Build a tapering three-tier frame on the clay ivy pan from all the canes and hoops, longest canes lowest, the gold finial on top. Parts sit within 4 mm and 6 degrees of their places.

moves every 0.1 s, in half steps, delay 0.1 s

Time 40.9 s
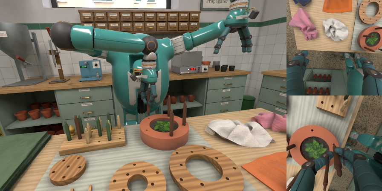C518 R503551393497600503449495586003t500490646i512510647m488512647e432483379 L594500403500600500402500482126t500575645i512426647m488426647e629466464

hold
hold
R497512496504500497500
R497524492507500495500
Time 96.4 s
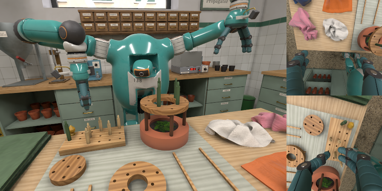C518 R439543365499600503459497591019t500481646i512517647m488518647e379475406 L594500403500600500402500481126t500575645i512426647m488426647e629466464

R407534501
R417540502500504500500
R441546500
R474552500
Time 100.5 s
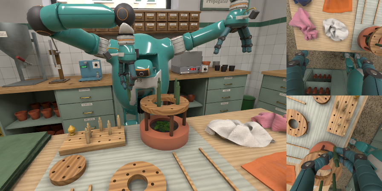C518 R489527378498600504446496584004t500490645i512511646m488510647e419468384 L594500403500600500402500481126t500575645i512426647m488426647e629466464

R573484514
R544504509500498498500
R519512503500498498500
R504508501
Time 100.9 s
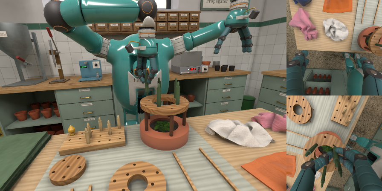C518 R503525380498600503443496582004t500490645i512511646m488510647e430468382 L595500403500600500402500482126t500575645i512426647m488426647e629466464

hold
R500500500
hold
hold
R500512498498500500500
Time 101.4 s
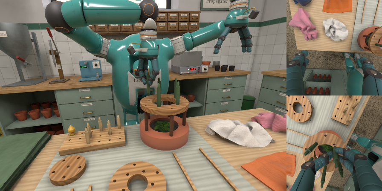C518 R503525380498600503443496582004t500490645i512511646m488510647e430468382 L594500403500600500402500481126t500575645i512426647m488426647e629466464

R498524498
R498528500498500500500
R500524500
R500524500
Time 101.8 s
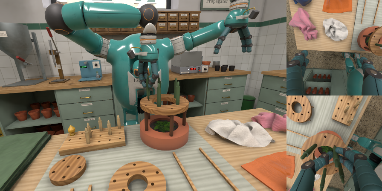C518 R503530380498600502443497582004t500490645i512511646m488510647e430470381 L594500403500600500402500481126t500575645i512426647m488426647e629466464

R500526500
R500518500
hold
hold
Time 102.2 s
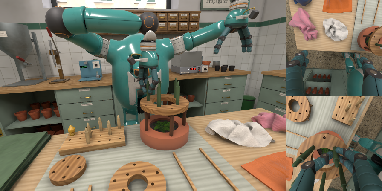C518 R503534380498600502443498582003t500490645i512511646m488510647e430472381 L594500403500600500402500481126t500575645i512426647m488426647e629466464

E502498
R500500500 E513482
E531455
E548430
E554420
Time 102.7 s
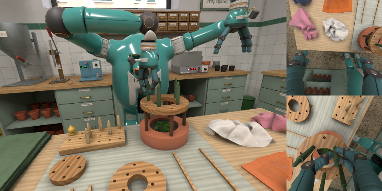C518 R503534380498600502443497582003t500490645i512511646m488510647e430472381 L594500403500600500402500481126t500575645i512426647m488426647e629466464

Rt500503499m500496498 E545434
hold
hold
hold
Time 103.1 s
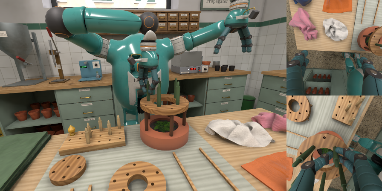C518 R503534380498600502443498582003t500490646i512511646m488510646e430472381 L594500403500600500402500481126t500575645i512426647m488426647e629466464

hold
hold
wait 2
R500498500t500502500i500499500m500498500
Rt500501500i500499500m500499500
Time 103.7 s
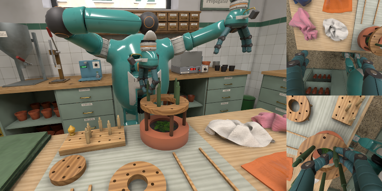C518 R503534380498600502443497582004t500490646i512511646m488510647e430472381 L594500403500600500402500481126t500575645i512426647m488426647e629466464

R500498500t500499500i500501500m500501500
R500494500t500497500i500503500m500503500
R500474500t500496500i500504500m500504500
R500452498t500492500i500508500m500508500
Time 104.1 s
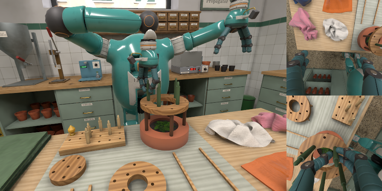C518 R503531380498600502443497582009t500487646i512513647m488512647e430471381 L594500403500600500402500481126t500575645i512426647m488426647e629466464

R495434485t500485500i500515500m500515500
R491432469t500478500i500522500m500521500
R483482446500502500500t500480499m500519500
R475538427500504500500
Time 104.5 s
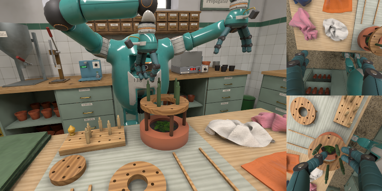C518 R501520373498600502444498583048t500467646i512533647m488531647e428467383 L594500403500600500402500481126t500575645i512426647m488426647e629466464

R472566419498504500500
R474566419i500502500
R476566421498502498500
R473568423498504498500e496534496
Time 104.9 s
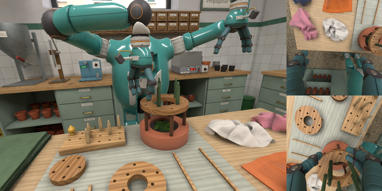C518 R495535356499600502446498584059t500461645i512537647m488537647e426476381 L594500403500600500402500481126t500575645i512426647m488426647e629466464

R473568423
R474566421498502500500
R474570421498504500500
R475568423
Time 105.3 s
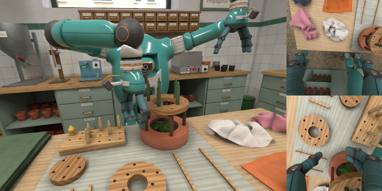C518 R489550338499600501448499585059t500461645i512537647m488537647e428485379 L594500403500600500402500481126t500575645i512426647m488426647e629466464

R478574434496502500500
R483578448496502500500
R491566469
R495548487
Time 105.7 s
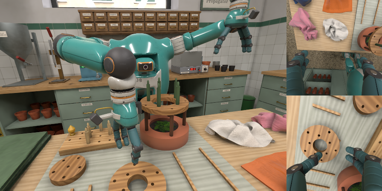C518 R485566327500600500449500586059t500461645i512537647m488537647e434495379 L594500403500600500402500481126t500575645i512426647m488426647e629466464

R498524498
hold
R502500500
hold
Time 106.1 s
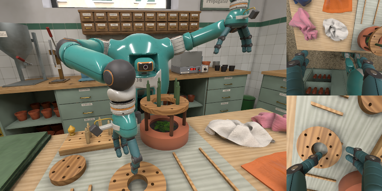C518 R485569326500600500449500586059t500461645i512537647m488537647e434496379 L594500403500600500402500481126t500575645i512426647m488426647e629465465

hold
hold
R500522502
R500546502
R500552502
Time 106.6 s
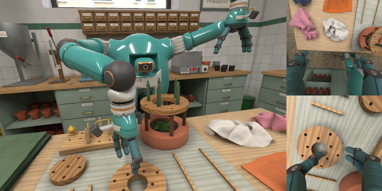C518 R485572327500600500449500586059t500461645i512537647m488537647e435499379 L594500403500600500402500481126t500575645i512426647m488426647e629465465

R502540500
R500524500
hold
hold
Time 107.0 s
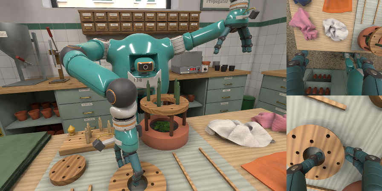C518 R485580326499600500449500586059t500461645i512537647m488537647e436502379 L594500403500600500402500481126t500575645i512426647m488426647e629465465

hold
Rt500504500i500496500m500496500
Rt500505500i500495500m500495500
Ri500495500m500495500
Rt500505500i500495500m500495500
Rt500505500i500495500m500494500
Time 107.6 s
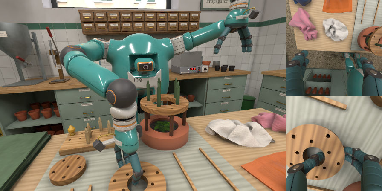C518 R485580327500600500449500586051t500465645i512533647m488533647e436502379 L594500403500600500402500481126t500575645i512426647m488426647e629465465

Rt500505500i500499500m500494500
Rt500505500m500499499
Rt500506499i500494499m500494499
Rt500513497i500487497m500488497
Rt500519494i500482495m500482495
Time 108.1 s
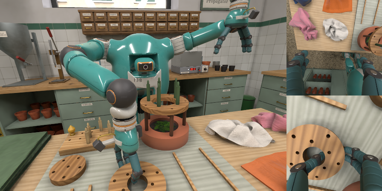C518 R485580327499600500449500586044t500470645i512532647m488531647e436502379 L594500403500600500402500481126t500575645i512426647m488426647e629465464

hold
R502500498500500498500i500482496m500480495
hold
hold
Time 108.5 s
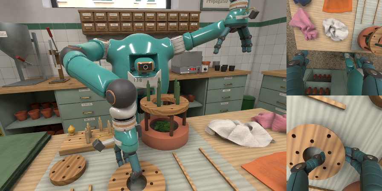C518 R485580327500600500449500586042t500472645i512531647m488530647e436503379 L594500403500600500402500482126t500575645i512426647m488426647e629465465

R502498498
R502486496
R502470496
R502452498
R500440500
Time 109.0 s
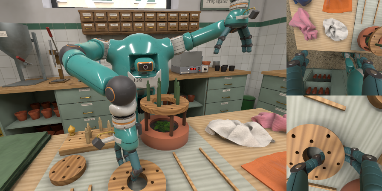C518 R485576327500600500449500586042t500470645i512529647m488529647e435499379 L594500403500600500402500481126t500575645i512426647m488426647e629465465

R500420500
R500406500
R500400498t500519494i500486496m500483495
R500402498
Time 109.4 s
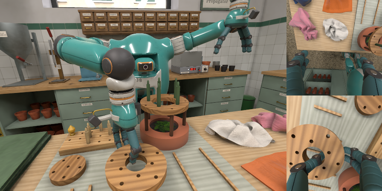C518 R485557327500600500449500586042t500470645i512529647m488529647e432489379 L594500403500600500402500481126t500575645i512426647m488426647e629465465

R500402500
R500402502
R501402506
R507406515
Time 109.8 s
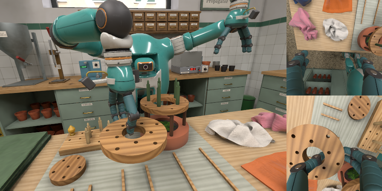C518 R485536327500600500449500586042t500470645i512529646m488529647e432478380 L594500403500600500402500481126t500575645i512426647m488426647e629465465

R516420538
R528438561
R533462578500500502500
R536480588
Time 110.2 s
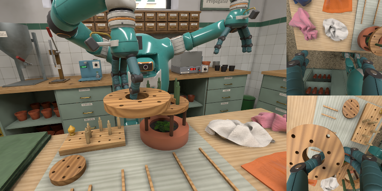C518 R490520337500600500449500586042t500470645i512529646m488529647e430470382 L594500403500600500402500481126t500575645i512426647m488426647e629465465

R537490590
R539492590e497480506
R537492590e504478504
R537492590
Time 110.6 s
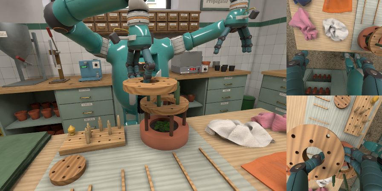C518 R498518357499600499449500586042t500470645i512529646m488529647e429466383 L594500403500600500402500481126t500575645i512426647m488426647e629466464

R537492590
R539490590
R537492590
R536494586502500500500
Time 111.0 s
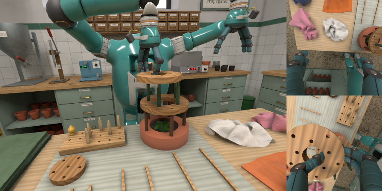C518 R506516377500600499449501586042t500470645i512529646m488529647e434462383 L594500403500600500402500481126t500575645i512426647m488426647e629466464

R526502563
R516510538
R506508517
R502502504
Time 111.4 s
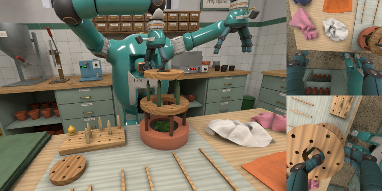C518 R512517389499600500449500586042t500470645i512529646m488529647e438462384 L594500403500600500402500481126t500575645i512426647m488426647e629466464

hold
hold
hold
R498510502498498498500
R498520504498496496500
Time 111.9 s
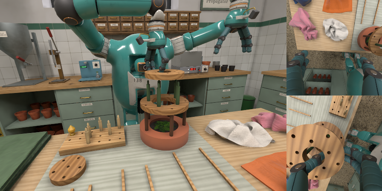C518 R512518389500600499448500586042t500470645i512529646m488529647e438462383 L594500403500600500402500481126t500575645i512426647m488426647e629466464

R498518504
R500514502
R500514500498500500500
R500516500
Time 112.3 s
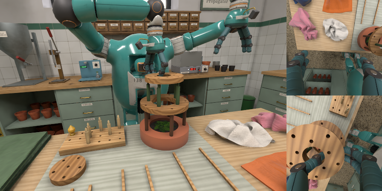C518 R511522390501600499447502585042t500470645i512529646m488529647e437464383 L594500403500600500402500481126t500575645i512426647m488426647e629466464

R500516500
R500516500
R500510500
hold
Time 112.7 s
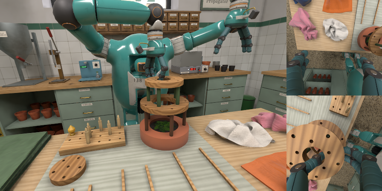C518 R511525389501600499447502585041t500470645i512529646m488529647e437466382 L594500403500600500402500481126t500575645i512426647m488426647e629466464

R500500500
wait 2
Rt500510497i500493498m500491498
Rt500501500i500500501m500500501
Rt500499500i500501500m500501500
Rt500498500i500503500m500503500
Rt500497500i500504500m500503500
Rt500493500i500507500m500507500
hold
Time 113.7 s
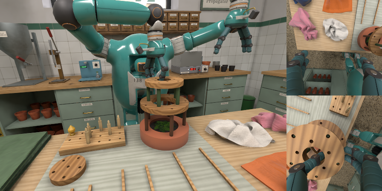C518 R511525389501600499447502585051t500466645i512534647m488533647e437466382 L594500403500600500402500481126t500575645i512426647m488426647e629466464

Rt500496500
hold
hold
R500490500
R500474500
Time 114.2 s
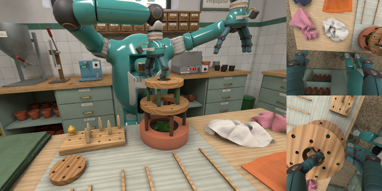C518 R511525390501600499447502585059t500462645i512537647m488538647e437465382 L594500403500600500402500481126t500575645i512426647m488426647e629466464

R500462500
R502462500
R502474500
R500490500
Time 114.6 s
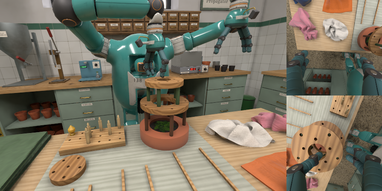C518 R512517389501600498447502585059t500462645i512538647m488538647e437462384 L594500403500600500402500481126t500575645i512426647m488426647e629466464

hold
hold
hold
R484492498t500508500i500492500m500491500
R466488497502500502500t500512500i500488500m500488500
